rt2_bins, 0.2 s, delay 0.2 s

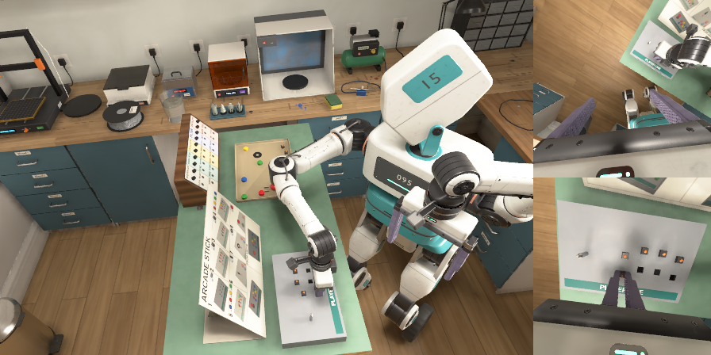R 484 -36 877, 0 0 -100, -63 -77 0, 13. L 404 176 1224, 0 0 -100, 0 -100 0, 128. Base. Camera 924 288 1951, -45 -53 -72, -71 70 -7

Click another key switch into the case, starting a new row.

0 128 128 128 128 128 128 210 128 128 128 128 128 128 0 128 128 128
